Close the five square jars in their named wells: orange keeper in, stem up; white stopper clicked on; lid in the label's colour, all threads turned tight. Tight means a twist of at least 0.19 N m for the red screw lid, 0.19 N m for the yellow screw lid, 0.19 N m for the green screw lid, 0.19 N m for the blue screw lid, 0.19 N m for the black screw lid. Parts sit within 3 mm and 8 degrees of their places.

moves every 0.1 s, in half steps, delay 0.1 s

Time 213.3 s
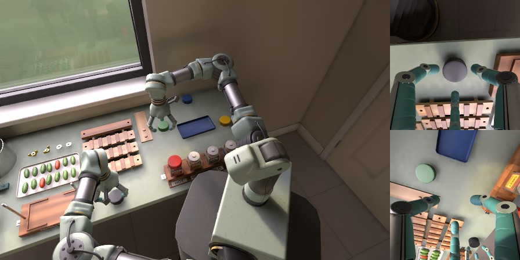C550 R467695429500600499515499401066t500459643i535521643m464520643e532635456 L421718356500600500432500427070t500543646i537479645m463479646e432656287

L502546498t500495494i496502494m504502494
L502534498i496502494m504502494
L502520498t500496494i496502494m504502494
Lt500496495i496502494m504502494
Li496503494m504502494
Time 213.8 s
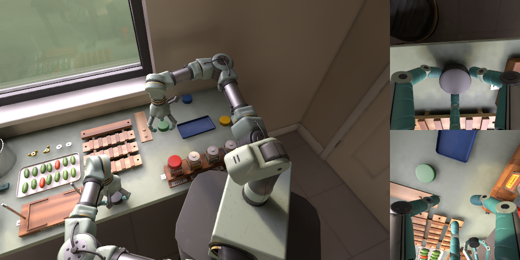C550 R467695429500600499515499401066t500459643i535521643m464520643e532635456 L421725356500600499432500427056t500537638i531482636m469482637e432661287

Lt500496500i497502500m504502500
Lt500492501i489506498m511507498
R502498500 L500494496500498500500t500485498i482510494m519511494
R508500516500506500500 L500478496500486500500t500483496i479512491m521512491
R517504538502514500500 L500458496500472500500t500483494i481511491
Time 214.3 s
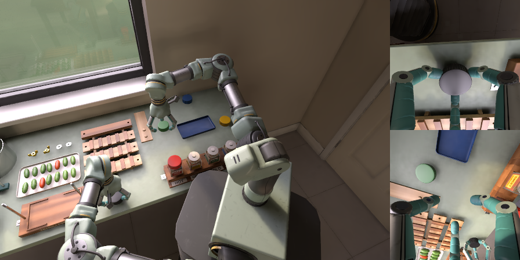C550 R467695430500600499515499401066t500459643i535521643m464520643e533635456 L421725356500600499434500425052t500535640i529484636m470483637e432661287

R528510573502524500500 L502442498500450500500
R537514599504532502500 L502436498500432500500i481509492
R545520623504540502500 L502446498500418500500t500483493
R549522633504544502500 L502460498500412500500
R550522639504546502500 L500472498500410500500
